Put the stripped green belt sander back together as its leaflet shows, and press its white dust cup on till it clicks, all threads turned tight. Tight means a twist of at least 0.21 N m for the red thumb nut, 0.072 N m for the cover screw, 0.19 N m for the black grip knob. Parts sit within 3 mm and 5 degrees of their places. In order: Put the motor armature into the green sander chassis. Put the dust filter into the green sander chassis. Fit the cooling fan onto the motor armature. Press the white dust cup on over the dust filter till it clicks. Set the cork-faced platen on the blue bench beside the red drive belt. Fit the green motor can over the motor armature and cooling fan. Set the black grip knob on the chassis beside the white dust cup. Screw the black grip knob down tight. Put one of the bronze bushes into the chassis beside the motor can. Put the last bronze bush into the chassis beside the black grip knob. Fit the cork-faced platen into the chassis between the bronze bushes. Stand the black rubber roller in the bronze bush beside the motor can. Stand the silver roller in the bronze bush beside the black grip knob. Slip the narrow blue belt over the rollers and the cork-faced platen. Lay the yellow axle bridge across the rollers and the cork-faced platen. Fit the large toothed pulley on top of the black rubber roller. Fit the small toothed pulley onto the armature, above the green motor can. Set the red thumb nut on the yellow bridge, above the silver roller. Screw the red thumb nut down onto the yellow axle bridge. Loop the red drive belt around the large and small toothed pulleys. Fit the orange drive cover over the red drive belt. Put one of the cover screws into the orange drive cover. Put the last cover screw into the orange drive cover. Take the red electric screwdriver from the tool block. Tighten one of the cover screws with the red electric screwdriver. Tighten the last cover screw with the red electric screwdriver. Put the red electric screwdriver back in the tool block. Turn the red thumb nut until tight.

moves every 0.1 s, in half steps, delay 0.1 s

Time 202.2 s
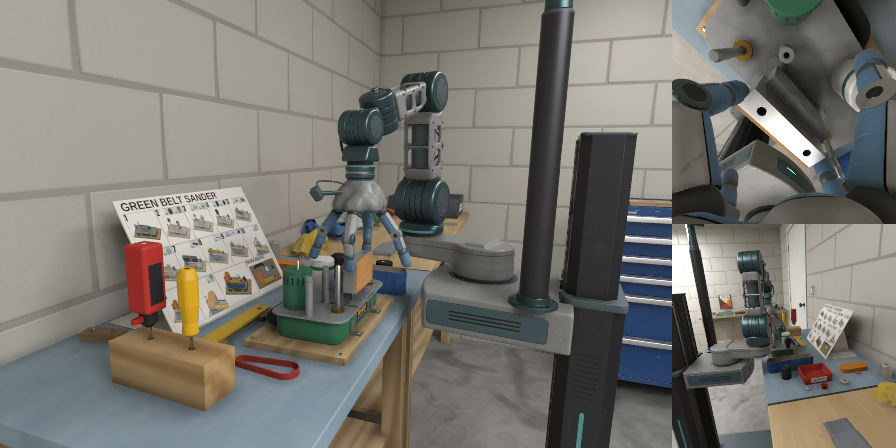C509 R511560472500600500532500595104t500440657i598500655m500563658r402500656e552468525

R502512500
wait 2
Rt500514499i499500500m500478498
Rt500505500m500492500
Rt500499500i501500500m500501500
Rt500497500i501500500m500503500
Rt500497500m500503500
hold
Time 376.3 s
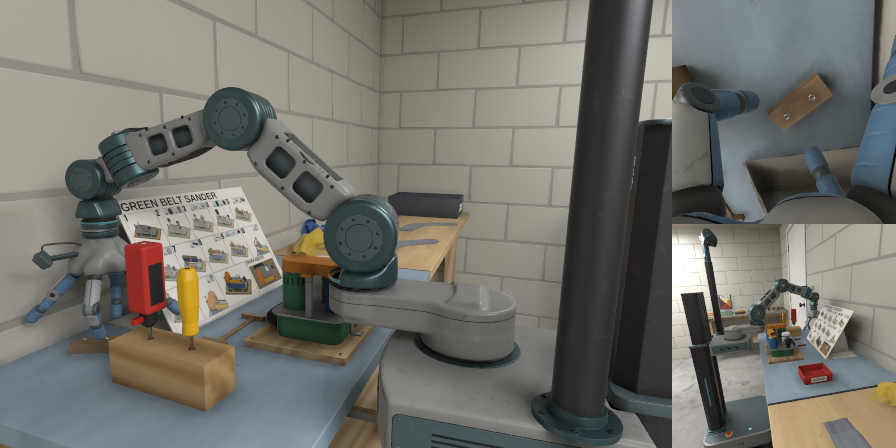C509 R394581444500600500483500599069t500456656i623500639m500544657r377500639e461492432

Rt500501495i501500499m500499495r499500499
Rt500508481m500490472
Rt500509474
Rt500510479m500491478
Rt500509489m500491490
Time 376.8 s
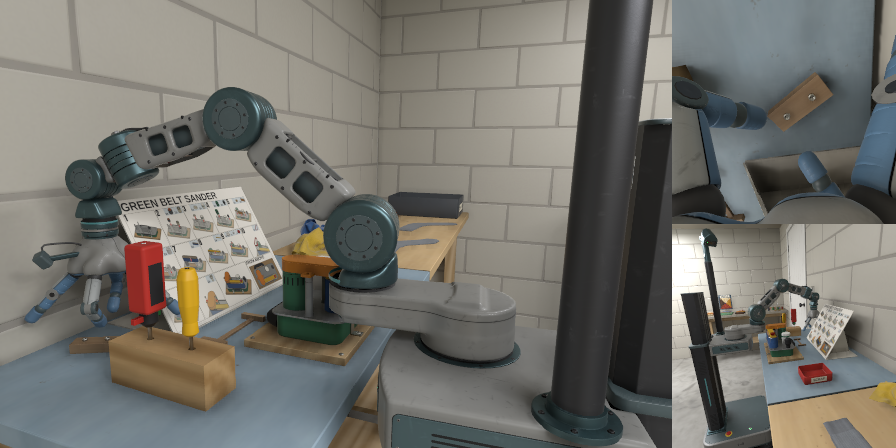C509 R394581444500600500483500599046t500468631i624500638m500532631r376500638e461492432

Rt500509497m500491497
Rm500494499
Rt500502498i498500501m500497498r501500501
Rt500503500i501500500m500497500r499500500
Rt500501499i501500500m500499499
Rt500503499i498500502m500497498r503500503
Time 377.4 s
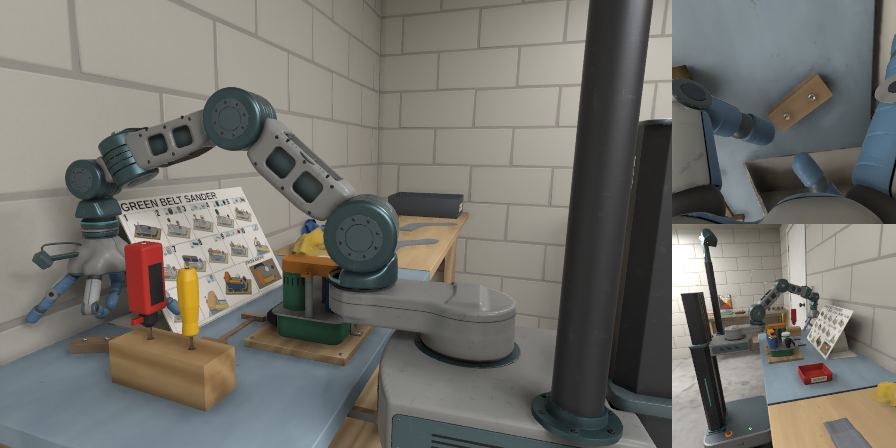C509 R394581444500600500483500599027t500477627i624500638m500523627r376500638e461492432

Rt500501500i499500500m500499500r501500500
Rt500501500i498500502m500497499r502500501
Rt500499501i502500499m500501501r498500498
Rt500501499i499500501m500498499r501500501
Rt500500501i501500499m500500501r499500499
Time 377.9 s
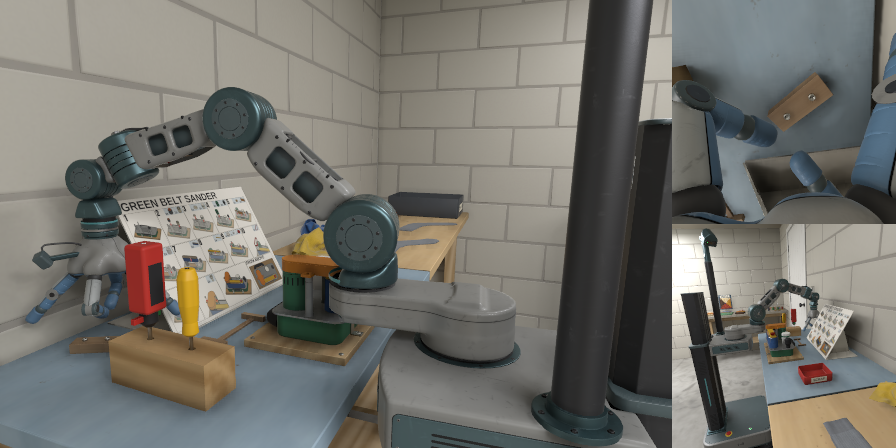C509 R394581444500600500483500599024t500478626i623500639m500521626r377500639e461492432

Rt500502499i498500501m500497499r502500502
Rt500503498i493500505m500495497r505500504
Rt500502500i501500499m500499501r499500499
Ri502500499m500499500r499500499
Rt500500502i505500496m500501503r496500497
Rm500501502
hold
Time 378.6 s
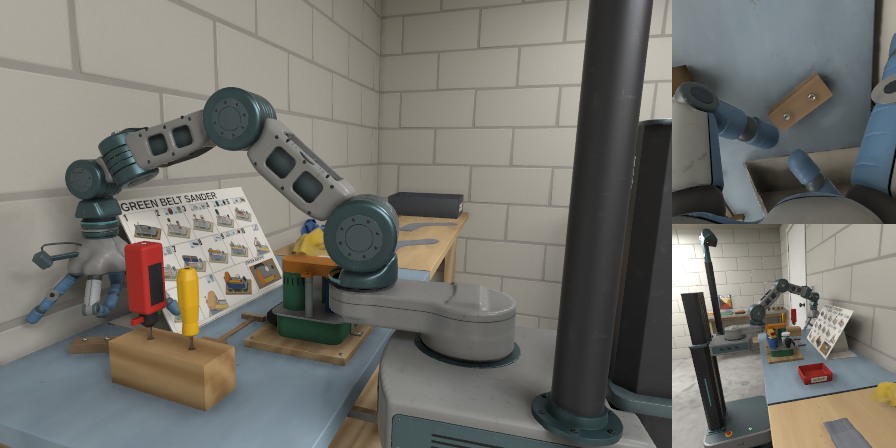C509 R394581444500600500483500599019t500481627i624500639m500519627r377500639e461492432

hold
R498516501
R495532503
R495544503
R496546501
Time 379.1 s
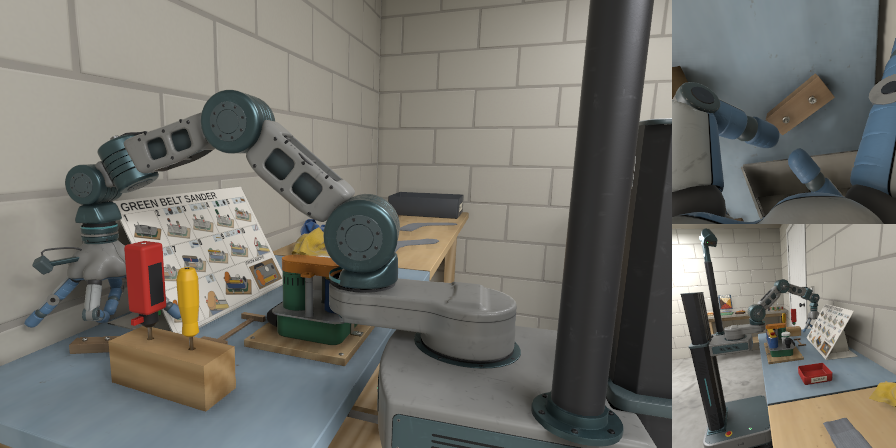C509 R394586445500600500483500599019t500481627i624500638m500519628r376500638e459494433

R500538500
R500526500
R500512500
hold
hold
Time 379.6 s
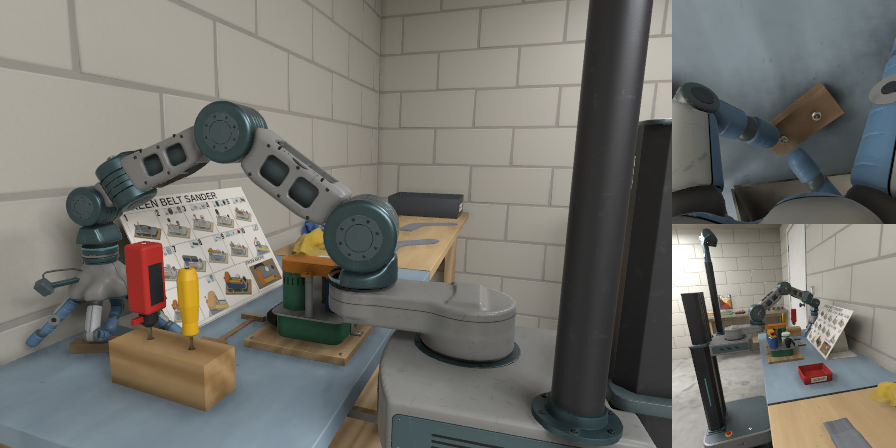C509 R393593445500600500483500599019t500481627i624500638m500519628r376500638e457497433

R500500500
R500504500
R500506500
R500508500
R500508500
hold
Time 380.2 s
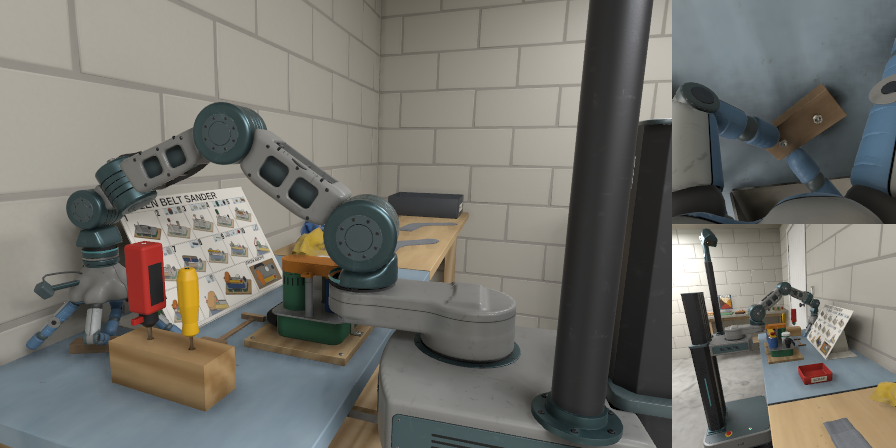C509 R393594445500600500483500599019t500481627i624500638m500519627r376500638e457497433

R500500500
Rt500499501
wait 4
Rt500505500m500495500
hold
R500502500t500505500m500495500
Rt500505500m500495500
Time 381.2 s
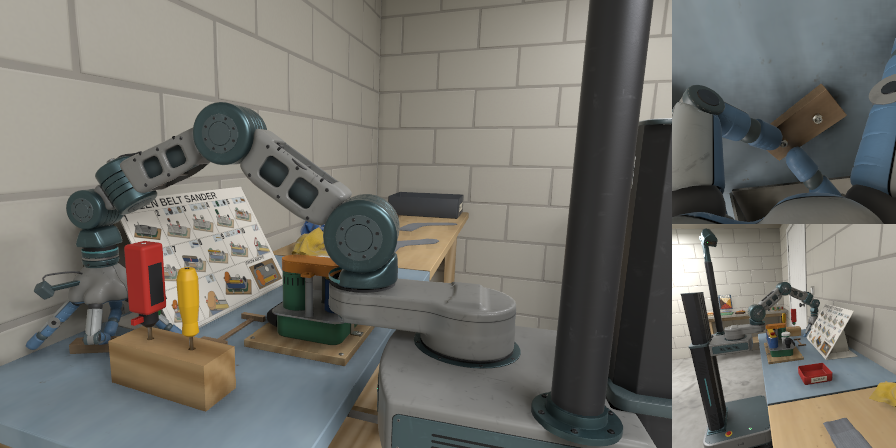C509 R393594445500600500483500599010t500485627i624500638m500515627r376500638e457497433

Rt500505500m500495500
R500502500t500505500m500495500
Rt500505500m500495500
Rt500500499m500499499
Rt500501498i497500503m500498497r503500503
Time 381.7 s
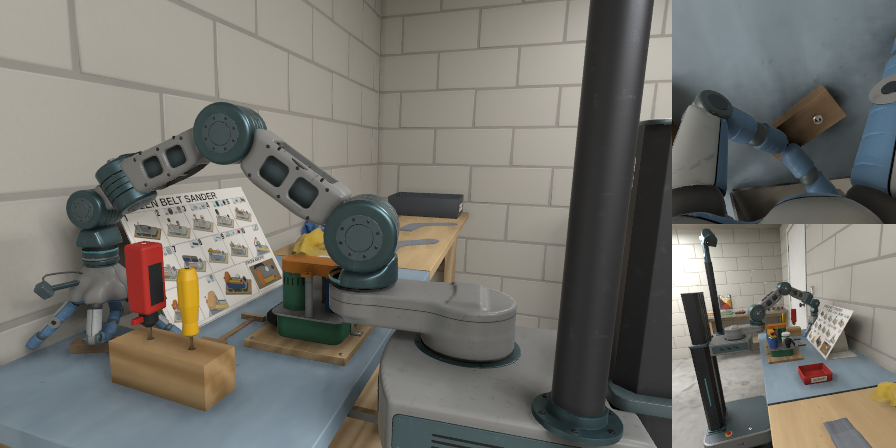C509 R393594444500600500483500599001t500491628i624500638m500510628r376500638e457497433

Ri493500506m500498497r507500506
Rt500502499i493500506m500497498r507500506
Ri493500506r507500506
Ri493500505r507500505
Ri493500505r507500505
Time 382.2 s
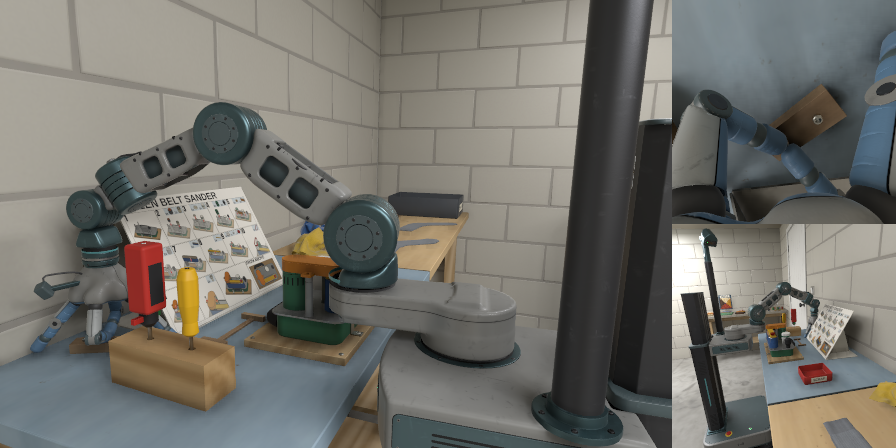C509 R393594445500600500483500599001t500490627i616500645m500510626r384500645e457497433

hold
Ri493500505r507500504
hold
R500498500r507500505
R500496500i496500502r507500504
R500492500i498500501r507500504
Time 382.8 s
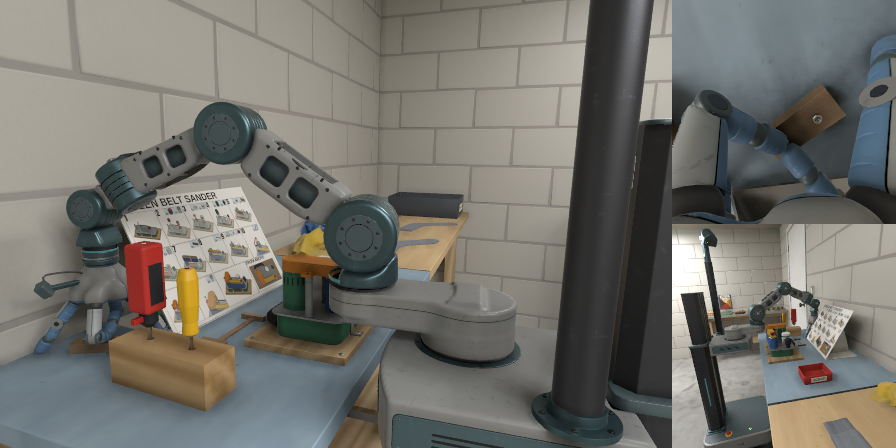C509 R393594445500600500483500599001t500490627i610500650m500510627r391500650e457497433

R500484500i498500501r504500502
R500476500i495500503r505500502
R500464500
R500446500
R500420500
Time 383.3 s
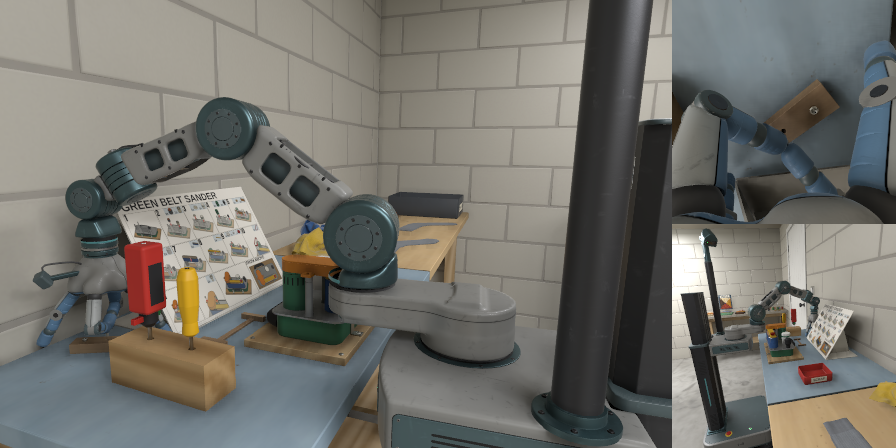C509 R393587445500600500483500599001t500490627i605500652m500510627r398500653e459494432

R500398500
R500386500
R500380500i498500501
R500378502
R500380502
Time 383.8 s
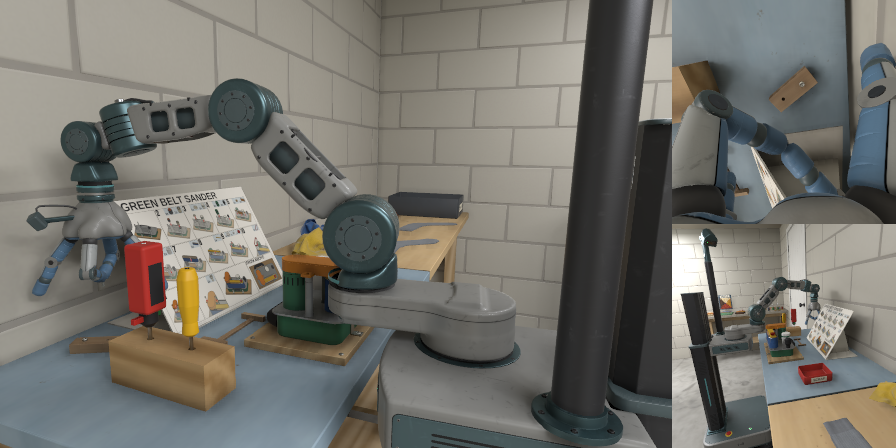C509 R393559444499600500483500599001t500490627i603500653m500510627r398500653e464488431

R500384502
R502392500502500500500
R502406499502500507500
R503424503502500509500
R502446500502500509500
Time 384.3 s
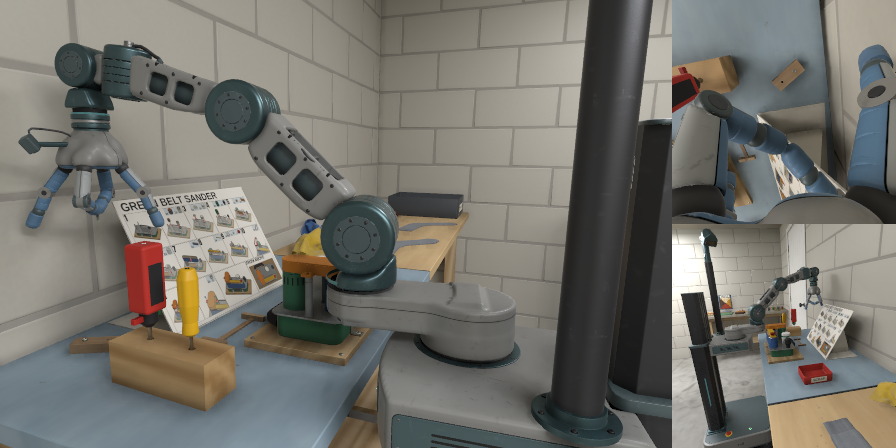C509 R393531445496600501483498599001t500490627i603500654m500510627r398500653e463489430

R499468498502500507500
R500484500501500504500
hold
hold
hold
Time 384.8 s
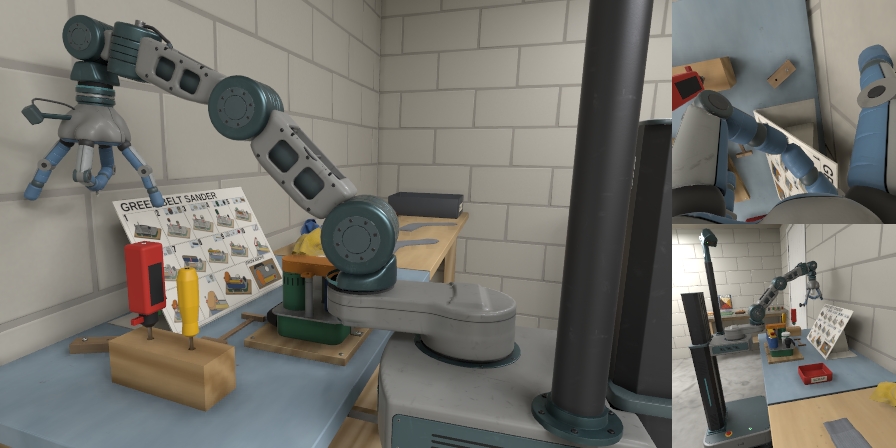C509 R394525445491600502483497598001t500490627i603500654m500510627r398500653e464488430

hold
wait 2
R506496499500496500500
R515492499500492500500
R525490498500488498500e528478511
R535488498500484498500e539472516
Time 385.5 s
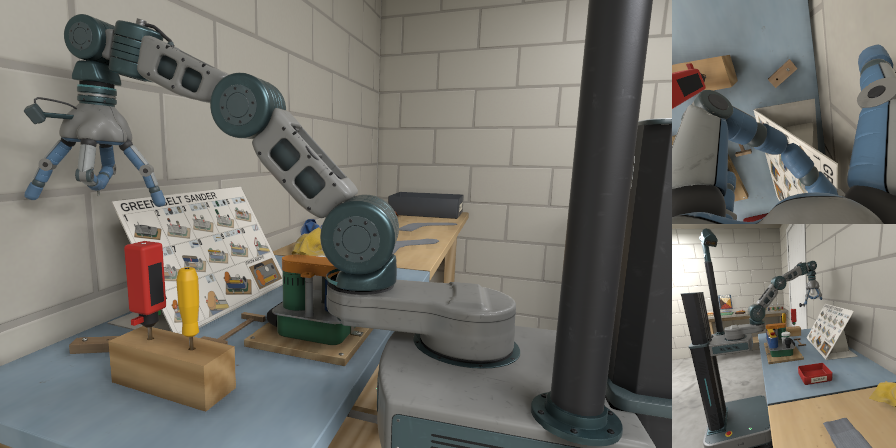C509 R395524444492600502479497598001t500490627i603500654m500510627r398500653e467485431

R546486499500480498500e552466515
R558486497500476498500e563464513
R571488496500472498500e574462516
R584492500501468496500e586462519
R597496499501466496500e598464519
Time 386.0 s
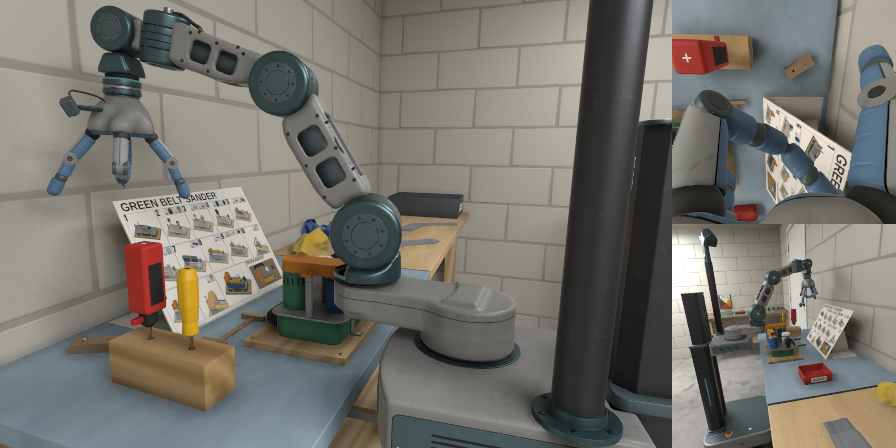C509 R413521444493600501456496590001t500490627i603500654m500510627r398500653e486475435

R607502499499464496500e608468522
R617510499499464494500e616474524
R625516501499464494500e621482527
R629524502501464496500e627490528
R631532503501464496500e627496528
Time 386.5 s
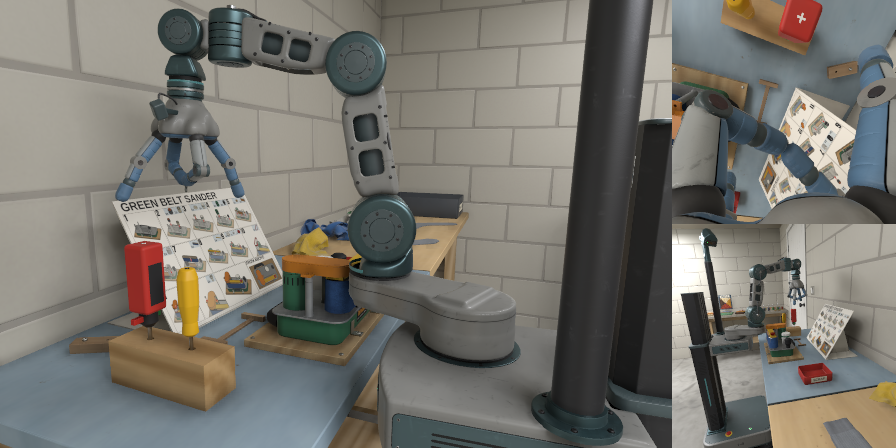C509 R440523444495600500431497573001t500490627i603500654m500510627r398500653e518469441

R629538502501466494500e621500529
R623540503499468494500e613506527
R614540505499470494500e605510525
R602540504499474496500e594514520
R587538504499478496500e578514517
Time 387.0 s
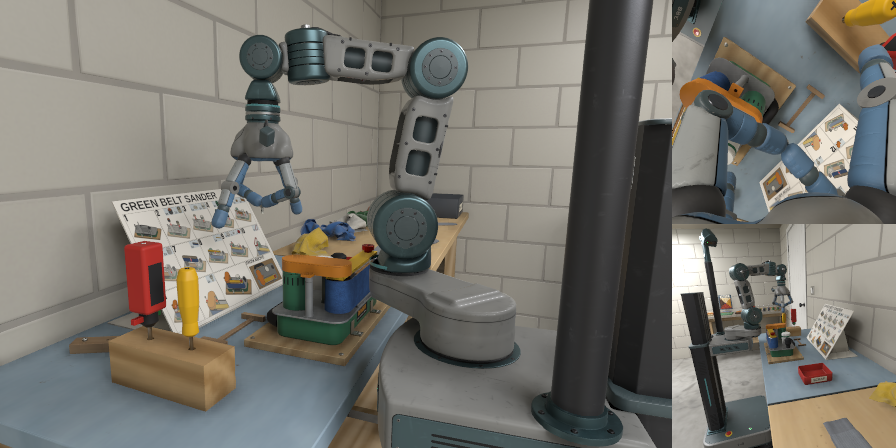C509 R472534445498600500413498549001t500490627i603500654m500510627r398500653e548471448

R571532505499482496500e563512513
R555524503499486496500
R534516502500492498500
R516508502500496498500
hold
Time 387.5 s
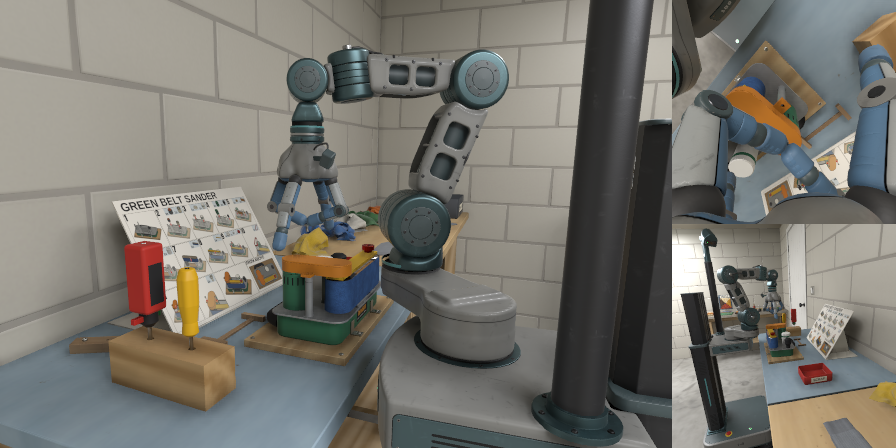C509 R487540445499600500407499538001t500490627i603500654m500510627r398500653e560474451

R500500500
hold
hold
R500518500
R500534500
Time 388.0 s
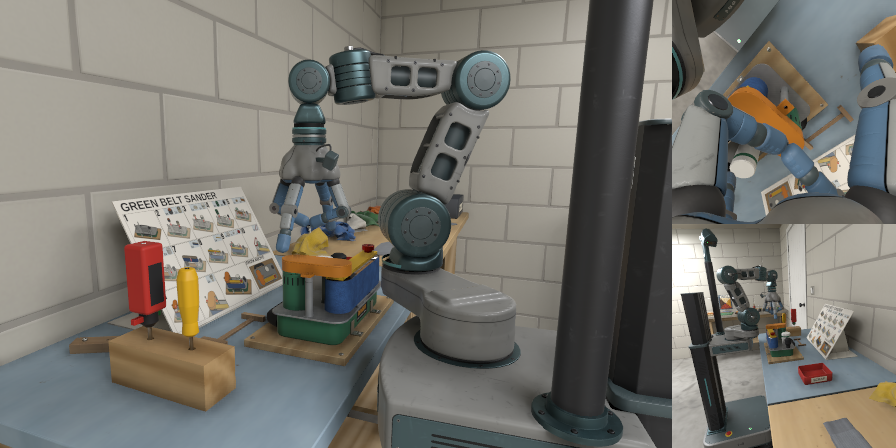C509 R488542445500600500407500537001t500490627i603500654m500510627r398500653e559474450

R500546498
R500548498
R500540500
R500528500
hold
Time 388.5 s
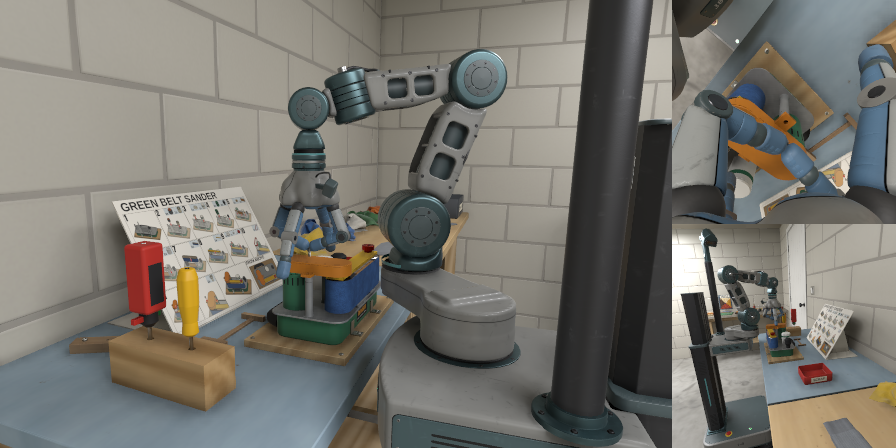C509 R488553445500600500407500537001t500490627i603500654m500510627r398500653e558473450

hold
R500500500
hold
R500504502
R495520503
R493536504
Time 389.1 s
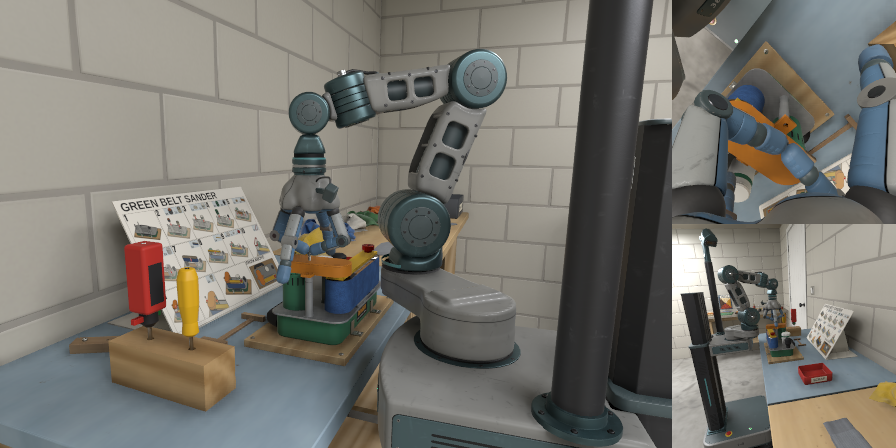C509 R487554446500600500407500537001t500490627i603500654m500510627r398500653e557473450

R495530503498500500500e485490501
hold
R501500502500500502500
hold
hold
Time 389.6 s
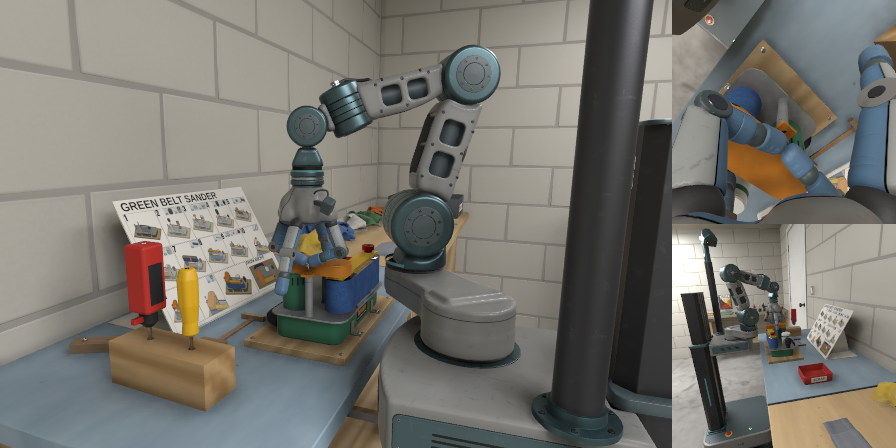C509 R487559446500600500407500537001t500490627i603500654m500510627r398500653e555472450

R500502500
R500506500
R499506498
R500506498e494492507
R502504499
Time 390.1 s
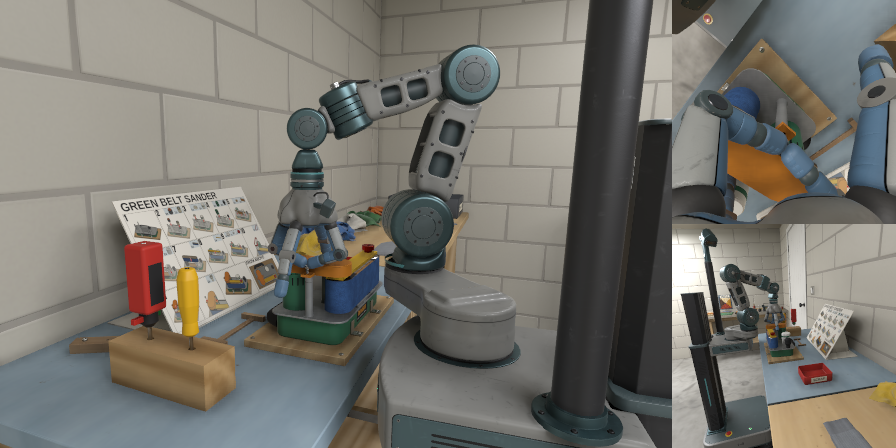C509 R486560446500600500407500537001t500490627i603500654m500510627r398500653e555471451

R504504499
R502506499
R502508500
R500506500
R500500500
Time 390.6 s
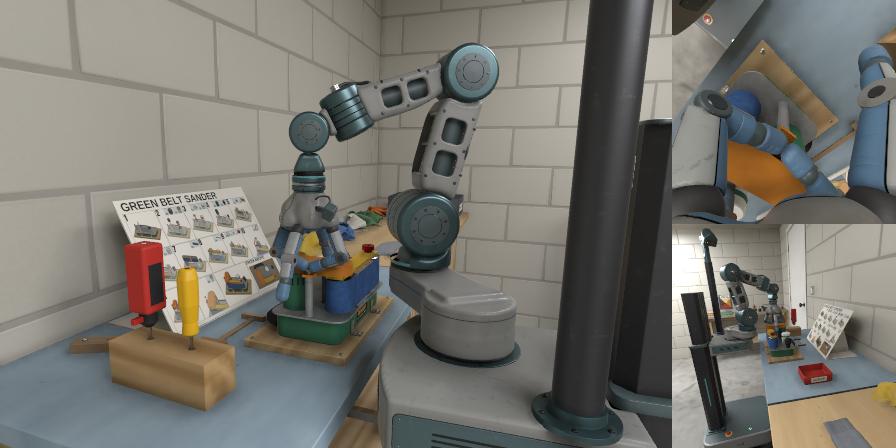C509 R487561446500600500407500537001t500490627i603500654m500510627r398500653e555471451

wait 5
Rt500501499m500498498
Rm500499500
Rt500499500m500501500
Rt500496500m500504500
Rt500494500m500506500
Rt500494500i510500494m500506500r490500495
Rt500496500i514500491r485500491
Ri514500490
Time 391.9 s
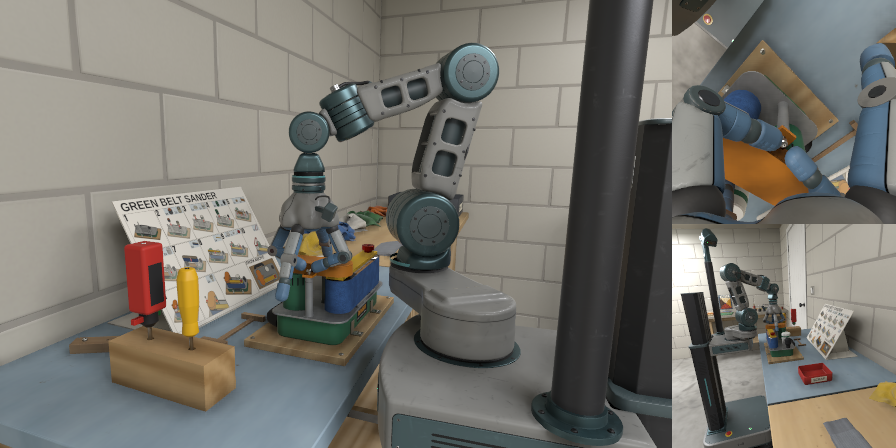C509 R487561446500600500407500537013t500484627i609500650m500516627r391500649e555471451

R500496500i512500490r488500491
R498478500i509500492r491500493
R495460495t500498500m500503500r493500494
R486454482500498500500i503500498r495500496
R471456466500496498500
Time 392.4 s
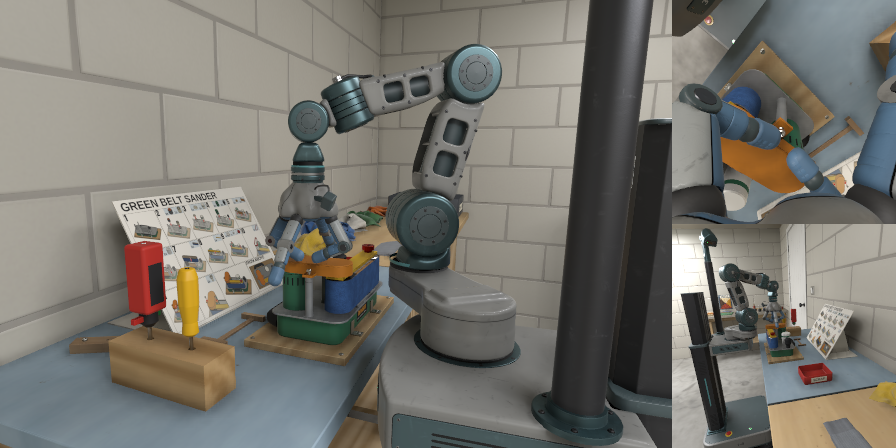C509 R486554444499600500407500537018t500482627i623500639m500519627r377500639e556471451

R448464442500492498500i501500499
R428474421500488500500i501500499
R416478414500486500500
R408476418500486500500
R400474427500484500500
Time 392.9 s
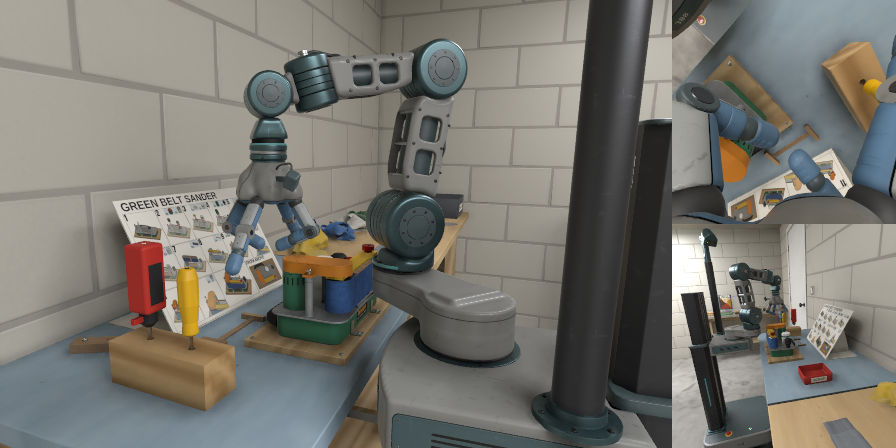C509 R467546425500600500404500527020t500481627i624500638m500520627r376500638e534469447

R397472434500484502500
R391472447500482502500
R386474460500482502500
R380482477500482502500
R376490495500480502500
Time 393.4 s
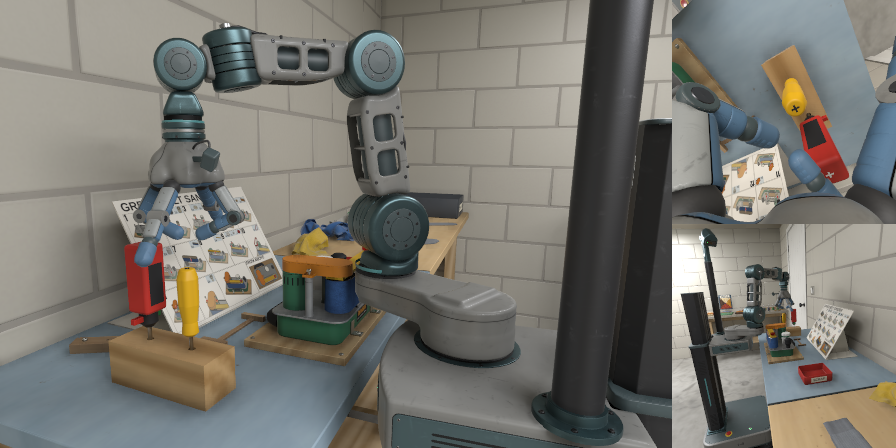C509 R438539413501600500401501512020t500481627i624500638m500520627r376500638e506471435

R377496516500480502500
R379504533500482502500
R386518547501484504500
R396534555501484504500
R412558559500486502500
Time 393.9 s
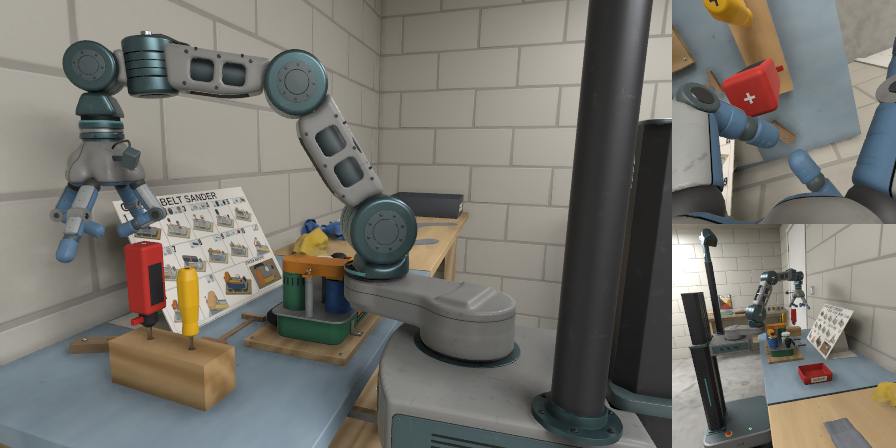C509 R407542421501600500400501495020t500481627i624500638m500520627r376500638e478481430

R422580561500490502500
R427590563499490504500e439560522
R433590564501490504500e443568523
R439590566501492502500
R446588561501492502500
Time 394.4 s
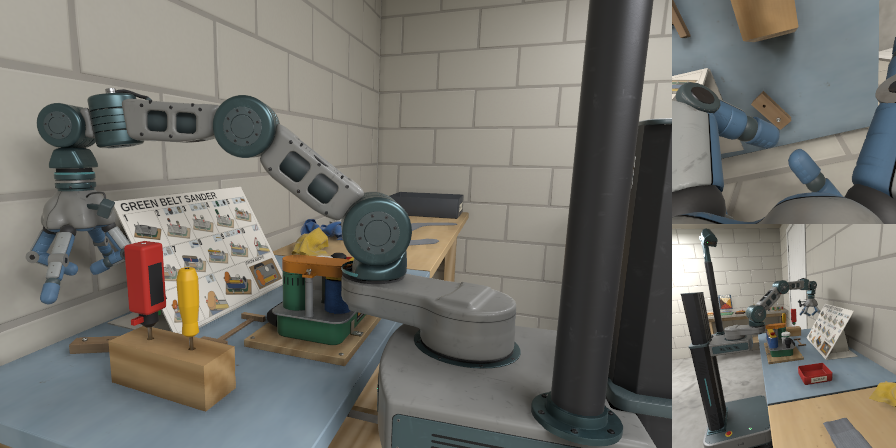C509 R389564437501600500401501485020t500481627i624500638m500520627r376500638e460499435

R463580545
R479570528
R490554514
R497536505
R500518502
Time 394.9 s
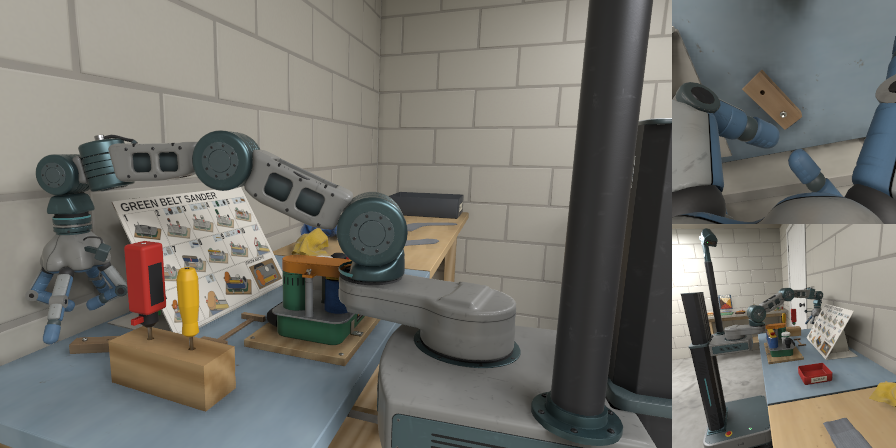C509 R383581443500600500401500483020t500481627i624500638m500520627r376500638e454508437

hold
hold
hold
R500514502500498500500
R500530502
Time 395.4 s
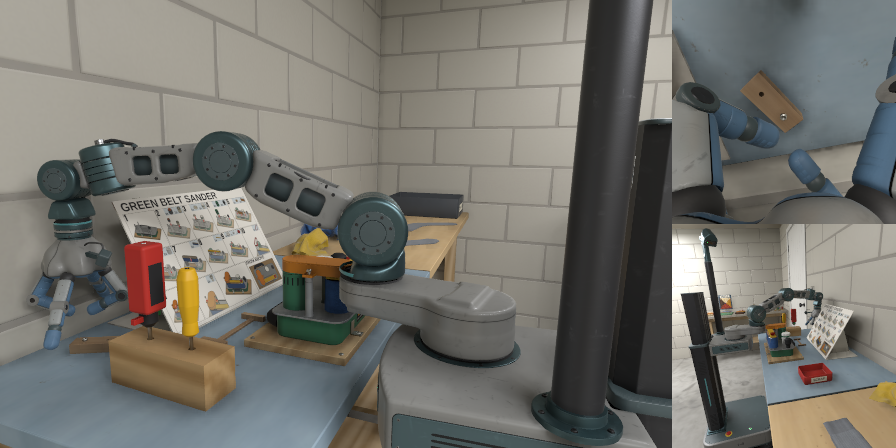C509 R383584443500600500402500482020t500481627i624500638m500520627r376500638e454508437

R500542502
R500544502
R502538500
R500526500
R500512500
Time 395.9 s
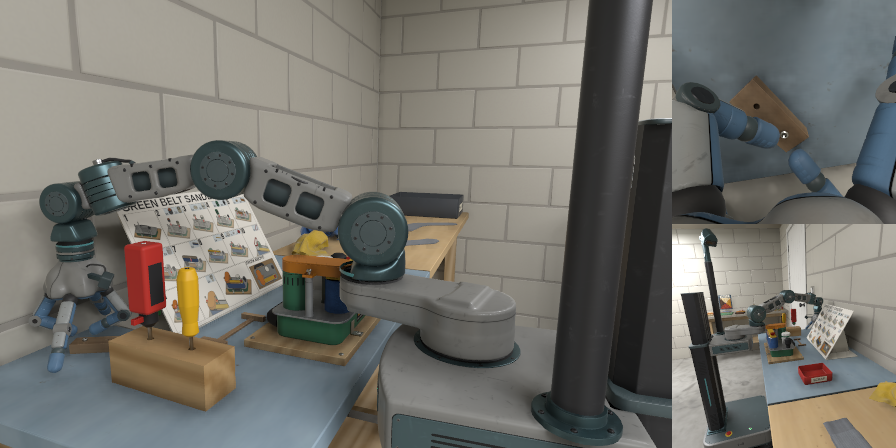C509 R383593444500600500402500482020t500481627i624500638m500520627r376500638e453512438

hold
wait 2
R500500500
R500504500
R500508500
R500508500
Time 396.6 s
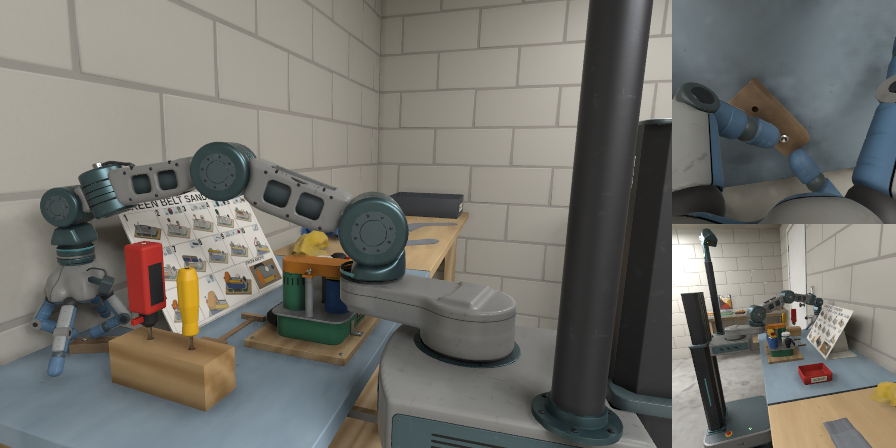C509 R383594444500600500402500482020t500481627i624500638m500520627r376500638e453512438

R500506500
hold
Rt500499501m500500501
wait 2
Rt500504501m500496501
hold
Rt500505500m500495500
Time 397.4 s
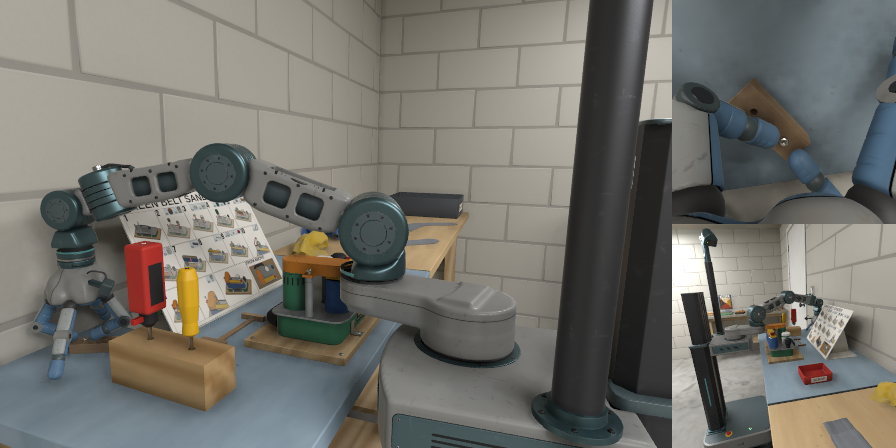C509 R383594444500600500402500482016t500483627i624500638m500518627r376500638e453513438

Rt500505500m500495500
Rt500505500m500495500
R500502500t500505501m500496501
Rt500505501m500496501
Rt500499500m500499500
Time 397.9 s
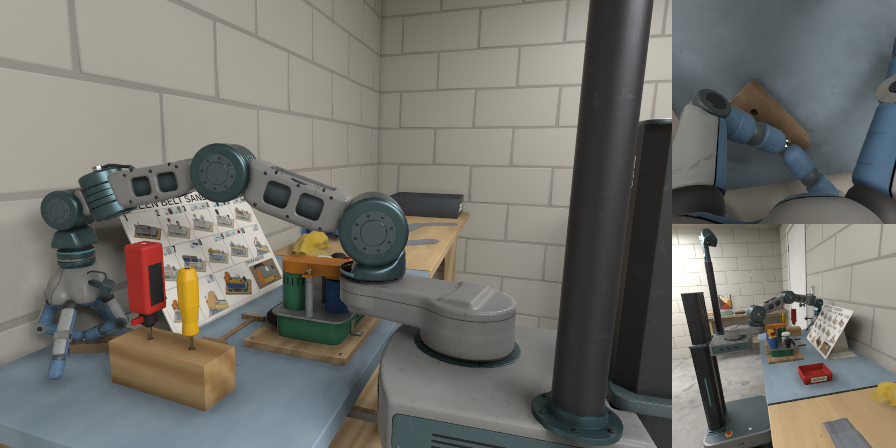C509 R383594444500600500402500482002t500491628i624500638m500511628r376500638e453513438

Rt500500498i497500503m500498497r502500502
Ri494500505m500497496r506500505
Rt500502499i493500506m500497498r507500506
Ri493500505m500498499r507500506
Ri493500505r507500505
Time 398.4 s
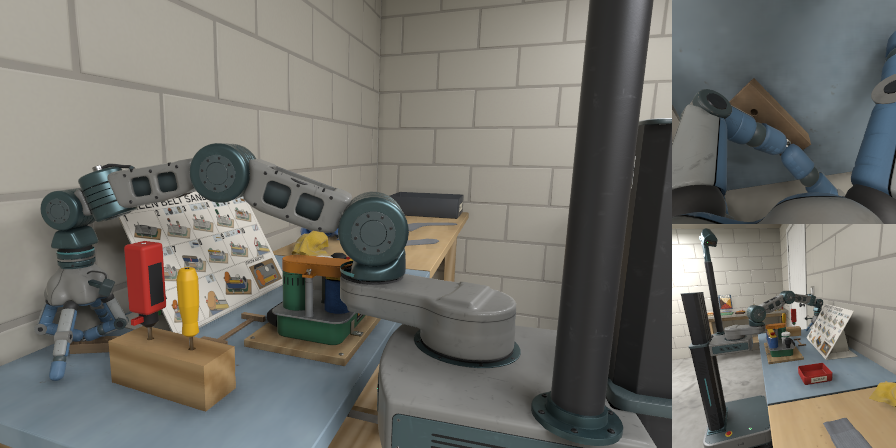C509 R383595444500600500402500482001t500490626i619500643m500510626r381500643e453513438

Ri493500505r507500505
Ri493500505r506500504
Ri494500504r507500505
Ri493500504r507500505
R500498500
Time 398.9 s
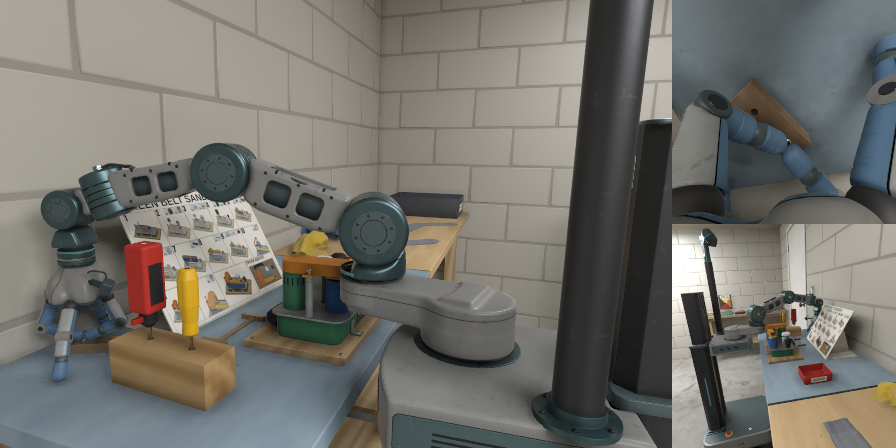C509 R383594444500600500402500482001t500491627i611500648m500510627r388500648e453513438

R500494500
R500490500i496500503r503500502
R500484500
R500472500i497500502r501500500
R500460500i496500503
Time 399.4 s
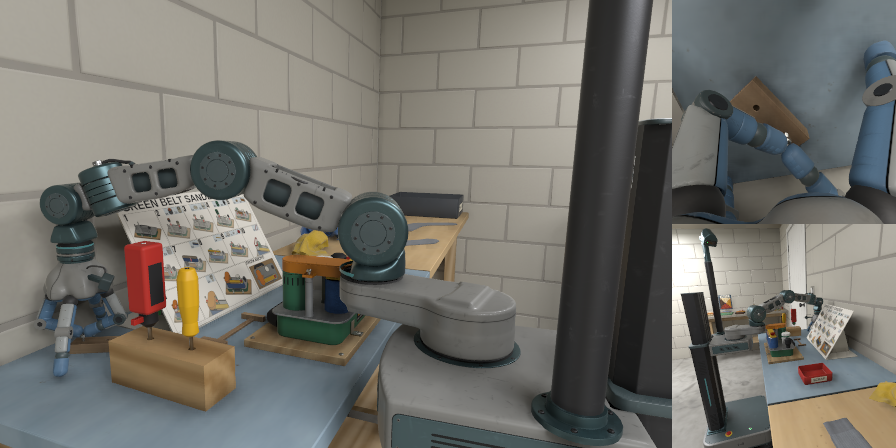C509 R383591443500600500402500482001t500491627i606500651m500510627r392500651e453511438

R500438500r502500501
R502410500r504500502
R504388499
R507378496i500500499r504500502
R509376496500502502500
